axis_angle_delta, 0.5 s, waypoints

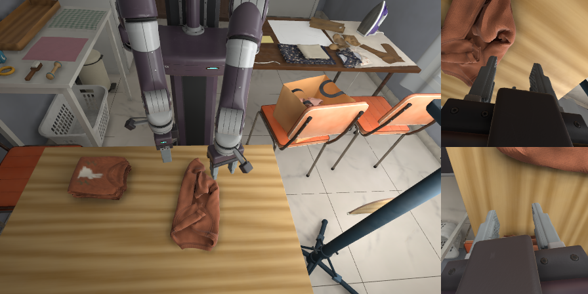R 424 -94 908, 0 0 -100, 99 17 0, 51. L 510 90 914, 1 0 -100, -34 94 0, 51. Base. Camera 900 8 1528, -62 11 -78, 7 99 8

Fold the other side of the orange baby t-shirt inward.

right position: -0.1 0.0 0.0
left position: 0.9 -3.6 -2.3; rotation: 0.00 0.00 1.00 33.9; gripper: 4.8
base: 0.0 0.0 0.0
